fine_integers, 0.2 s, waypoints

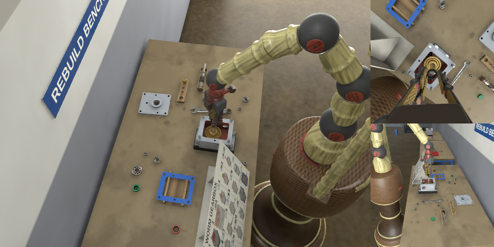R 484 108 206, 0 0 -100, 91 -42 0, 28. Base. Camera 112 830 1465, 32 -43 -85, -84 -55 -4
48439,10841,20578,26495,16856,-37,2795,0,0,0

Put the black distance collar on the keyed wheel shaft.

48416,10734,19596,26893,16136,58,49,1,10,2
